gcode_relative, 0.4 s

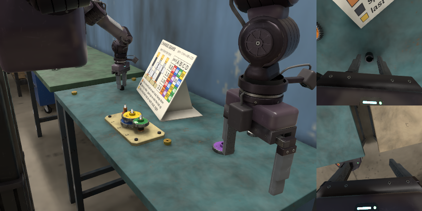R 330 -437 1090, 0 0 -100, 0 -100 0, 110. L 416 675 886, 0 -1 -100, -74 -68 1, 44. Base. Camera 32 -748 1362, 36 85 -38, 92 -39 0

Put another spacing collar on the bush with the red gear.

T1 G91 G1 X0.0 Y-0.1 Z-0.1
T2 G91 G1 X0.1 Y0.2 Z-0.4 A0.4 B0.2 C0.0 S4.0
